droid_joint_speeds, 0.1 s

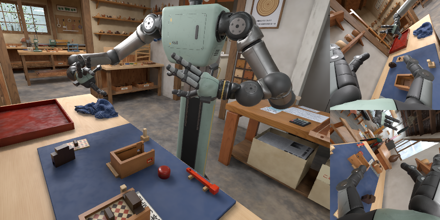R joints 14 55 -16 95 -54 49 57, 506 -203 275, 16 99 -1, 43 -6 90, 82, tips 0 -55 145, 23 102 129, 0 45 147, -23 102 129. L joints -1 38 10 116 -65 31 80, 455 145 326, 23 -97 2, -63 -16 -76, 81, tips 0 54 145, 23 -100 132, 0 -45 147, -23 -100 132. Torso joints 810. Base. Camera 967 451 460, -78 -51 -37, -56 82 5

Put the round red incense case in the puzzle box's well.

[0.83, -0.09, -1.00, -0.13, -0.14, -0.47, -1.42, 0.49, 0.000, 0.024, 0.002, 0.000, 0.000, 0.000, 0.000, -0.038, 0.003, 0.000, 0.000, 0.000, 0.60, 0.24, -0.80, 0.00, -0.13, -0.31, -1.16, 0.47, 0.000, -0.028, -0.002, 0.000, 0.000, 0.000, 0.000, -0.028, 0.000, 0.000, 0.000, 0.000, 0.000, 0.000, 0.000, 0.00]
